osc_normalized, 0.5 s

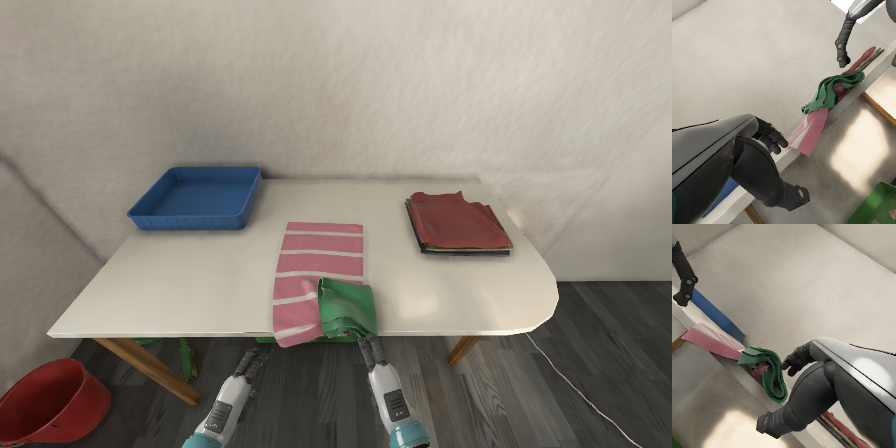R 343 -69 29, 73 19 -66, 64 17 75, 73, tips 15 3 124, 22 91 126, 4 90 125. L 324 170 -2, 66 -17 -73, -71 18 -68, 64, tips 15 -8 124, 21 -86 125, 4 -86 125. Base. Head 0 42. Camera 138 0 610, 74 0 -67, 0 -100 0

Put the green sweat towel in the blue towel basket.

[0.086, 0.054, 0.022, 0.047, -0.146, -0.007, -0.78, 0.000, -0.040, 0.000, 0.001, 0.037, 0.001, -0.001, 0.041, 0.000, 0.141, -0.132, -0.020, -0.056, -0.241, -0.009, -0.58, 0.000, 0.044, 0.001, 0.000, -0.044, 0.001, 0.000, -0.046, 0.000, 0.000, 0.000, 0.000, 0.000, 0.000]
